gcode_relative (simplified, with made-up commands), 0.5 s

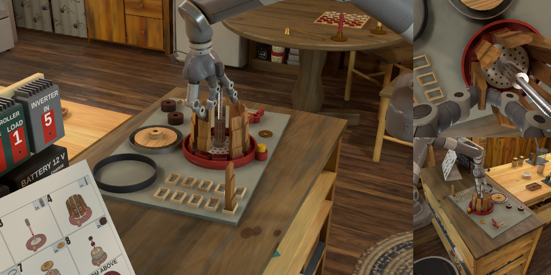R 640 148 179, -2 -10 -100, -23 -97 10, 4, tips 0 -15 175, 30 97 176, 0 12 178, -30 99 175. Base. Camera 79 1393 806, 36 -81 -46, -91 -41 1

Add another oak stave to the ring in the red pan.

G91 G1 X1.2 Y0.0 Z-17.0 A-0.1 B-0.5 C0.5 S0.0
